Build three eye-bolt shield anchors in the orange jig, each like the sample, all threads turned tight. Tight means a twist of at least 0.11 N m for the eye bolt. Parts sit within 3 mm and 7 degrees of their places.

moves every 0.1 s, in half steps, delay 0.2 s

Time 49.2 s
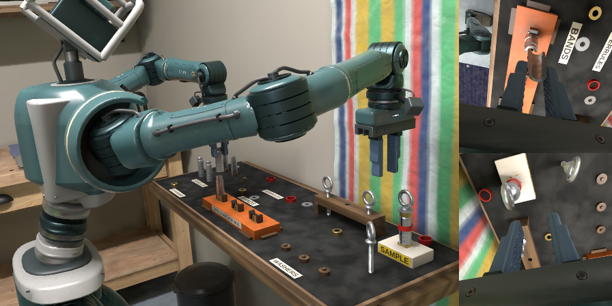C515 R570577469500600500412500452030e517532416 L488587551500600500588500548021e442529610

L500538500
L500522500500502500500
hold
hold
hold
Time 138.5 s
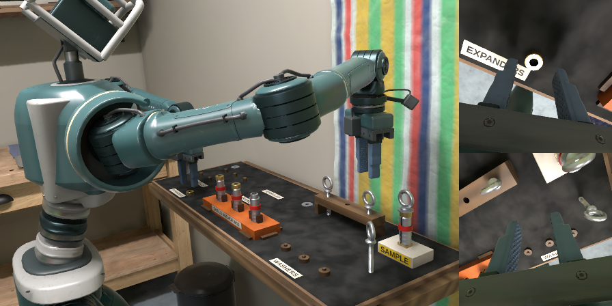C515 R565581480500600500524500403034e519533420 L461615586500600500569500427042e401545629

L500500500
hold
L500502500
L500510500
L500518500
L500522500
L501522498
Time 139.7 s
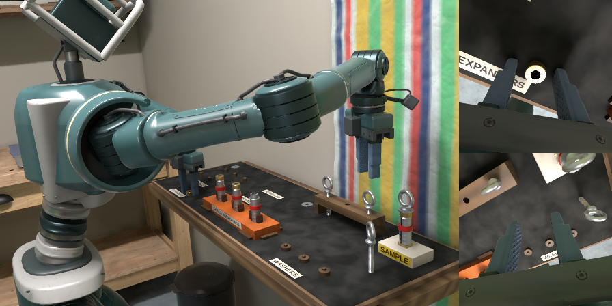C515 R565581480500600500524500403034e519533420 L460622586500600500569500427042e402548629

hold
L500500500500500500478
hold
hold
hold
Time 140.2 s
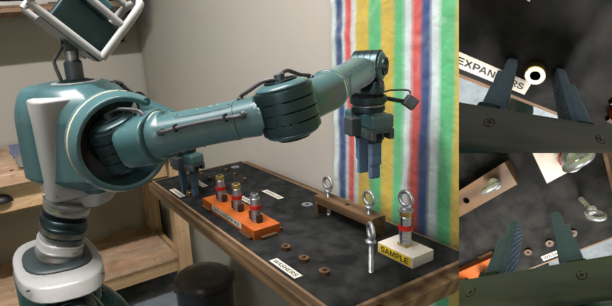C515 R565581480500600500524500403034e519533420 L461622586500600500569500427036e402547629

hold
hold
L500498500
L500486500
L502470496
L509450486
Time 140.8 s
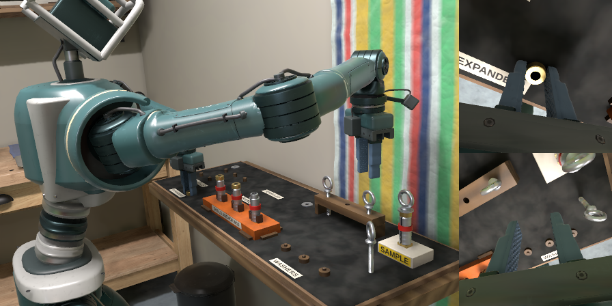C515 R565581480500600500524500403034e519533420 L461621586500600500569500427022e402547629

L517436475
L528430456e549466491
L538432441e570460483
L546440429e583460476
L548450423
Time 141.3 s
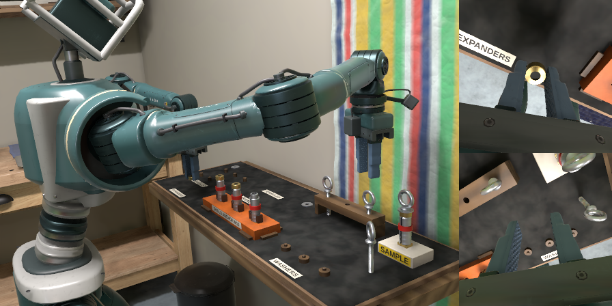C515 R565581480500600500524500403034e519533420 L467604577500600500569500427022e412540627

L551458418
L554464417
L555470415
L555474414
L555480414e581480430
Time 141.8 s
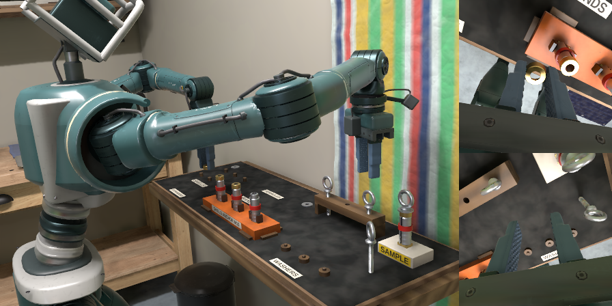C515 R565581480500600500524500403034e519533420 L481593555500600500569500427022e436532615

L555484414e574482425
L558490413e570490420
L556494412
L556500412
L555506415
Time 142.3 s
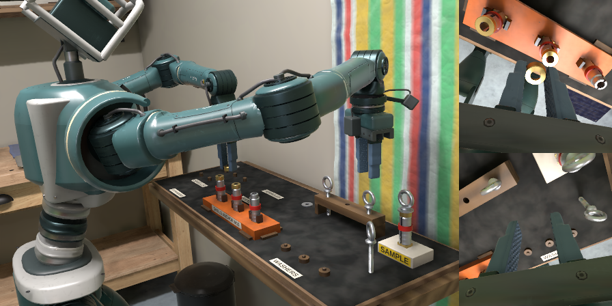C515 R565581480500600500524500403034e519533420 L496589531499600500569500427022e456529594

L548516430501500498500
L538522445
L523526467
L512522484
L504514495
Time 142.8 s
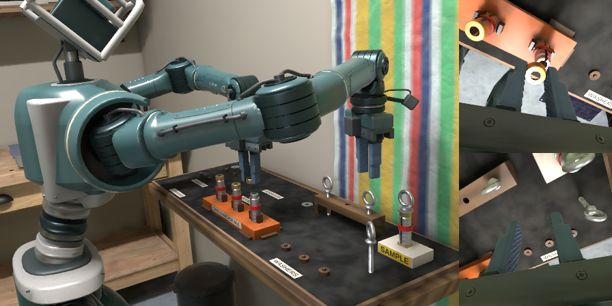C515 R565581480500600500524500403034e519533420 L507593514499600500569501427022e466532576

hold
hold
hold
L500506500
L500514500
L500516500
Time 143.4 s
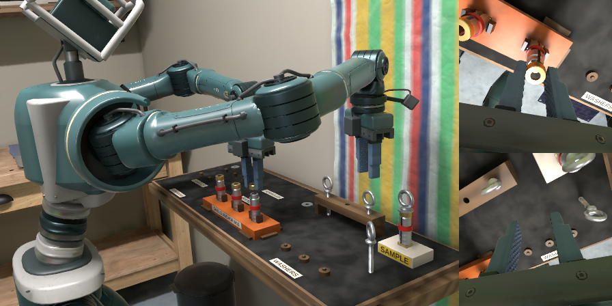C515 R565581480500600500524500403034e519533420 L508595514500600500569500427022e467534576

L500512500
L500510500
L500508500
L500508500
L500508500
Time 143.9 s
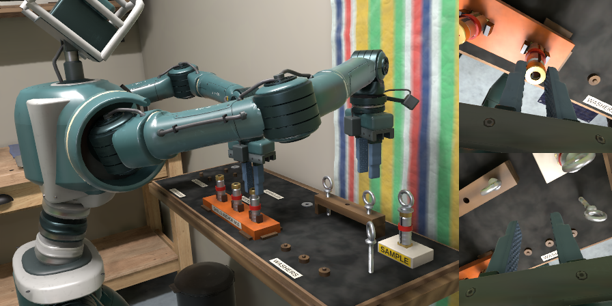C515 R565581480500600500524500403034e519533420 L508599514500600500569500427022e467535576

L500508500
L500506500
L500504500
L500504500
hold
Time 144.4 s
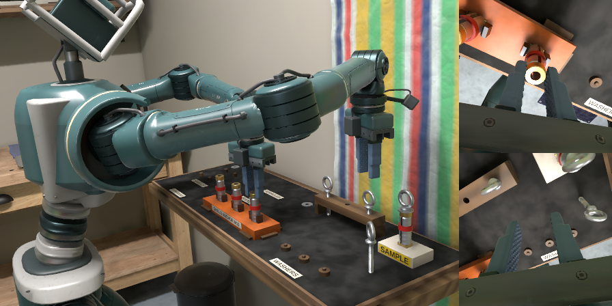C515 R565581480500600500524500403034e519533420 L508600514500600500569500427022e467536576

hold
L500500500499500502526
hold
hold
hold
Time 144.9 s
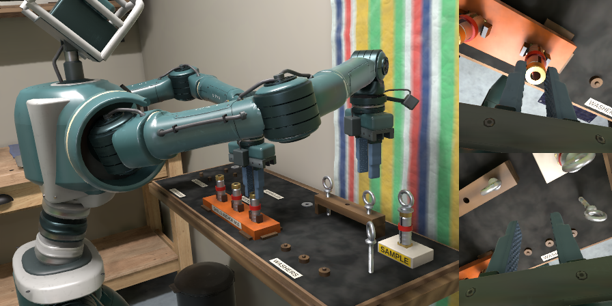C515 R565581480500600500524500403034e519533420 L508601513499600500569500427022e467536576

hold
hold
hold
hold
hold
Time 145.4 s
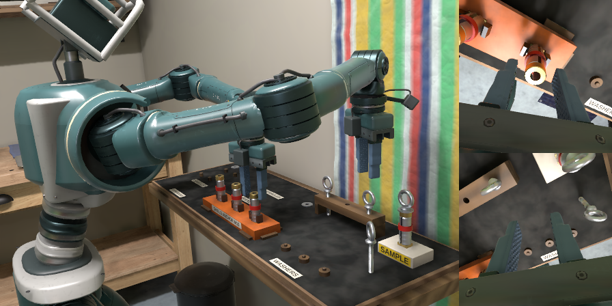C515 R565581480500600500524500403034e519533420 L508601514499600500569500427049e467536576

hold
L500494500
L500482500
L500472518
L501470545
L501478572
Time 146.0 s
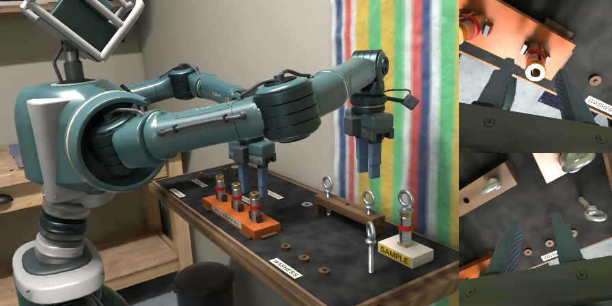C515 R565581480500600500524500403034e519533420 L508597515499600500569500427048e467535577

L502492592
L501506603
L502516606500500500500
L503522604e458508564
L502530601e459510556
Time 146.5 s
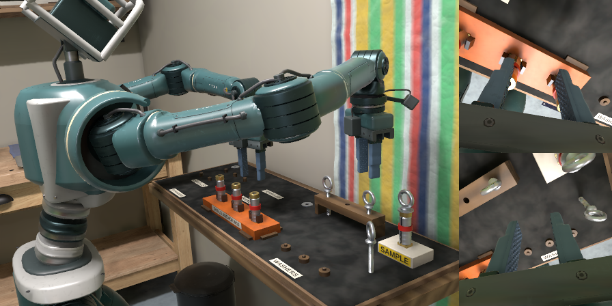C515 R565581480500600500524500403034e519533420 L508596539499600499569500427048e458535594

L503538595
L503550590
L504558575
L501560552
L501550530
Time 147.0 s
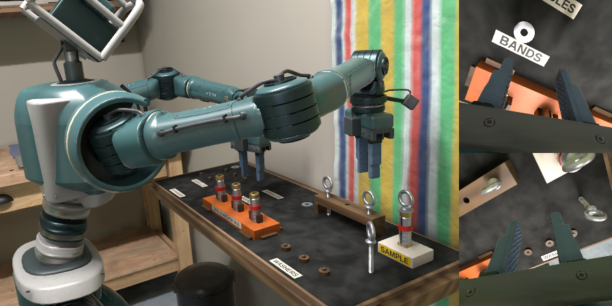C515 R565581480500600500524500403034e519533420 L508608564499600499569500427048e449541607

L500538513
L500524504
hold
hold
hold
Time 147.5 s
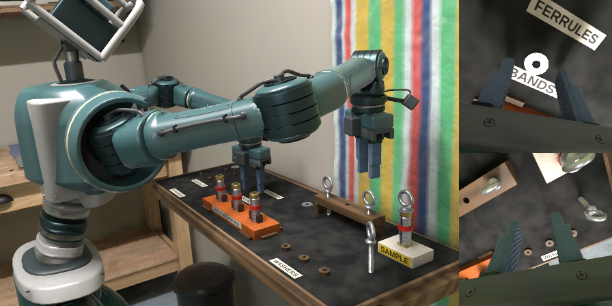C515 R565581480500600500524500403034e519533420 L508617568499600500569500427048e448545608

hold
L501508498
L501518498
L499524497
L499522497
L500516500
L502510501
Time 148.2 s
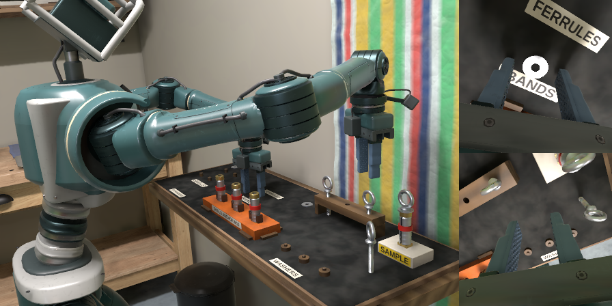C515 R565581480500600500524500403034e519533420 L508620567499600500569500427048e448547607

L500506500
hold
hold
L500502500500500500478
hold
hold
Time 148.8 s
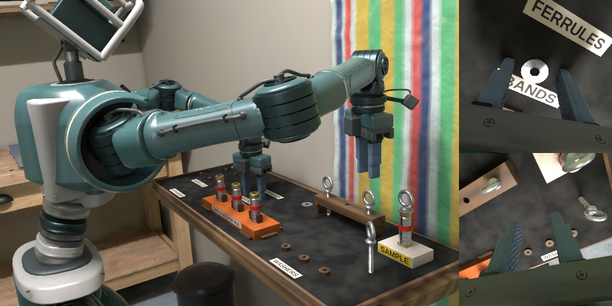C515 R565581480500600500524500403034e519533420 L509622567499600500569500427047e448548607

hold
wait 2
L499496502
L499484502
L496460498
L490436493
